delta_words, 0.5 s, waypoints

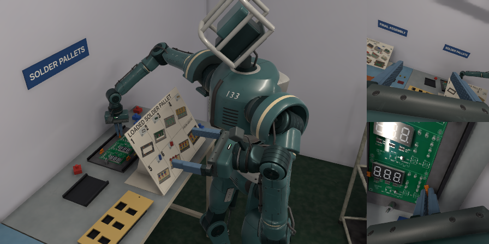R -355 1015 1478, 0 100 0, -100 0 -9, 5. L -9 528 700, -91 7 41, 40 -10 91, 110. Base. Camera 1041, -2 55 84, 100 4 0

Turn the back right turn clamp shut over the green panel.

R right 2 away 1 tipnear 1 ccw 54 close 5 L right 0 B500500500
